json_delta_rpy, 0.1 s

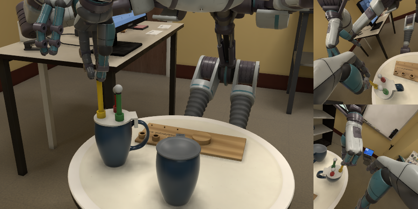R 645 -253 280, 0 0 -100, 100 0 0, 119, tips 21 -13 152, 30 130 154, 6 130 155. L 717 -127 239, 1 1 -100, 62 79 1, 8, tips 21 -42 152, 34 -71 155, 8 -70 154. Camera 1346 269 474, -85 -35 -40, -38 93 1

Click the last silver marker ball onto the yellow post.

{"left": {"position": {"x": 0.7, "y": 0.3, "z": -2.2}, "grip": 0.00}}
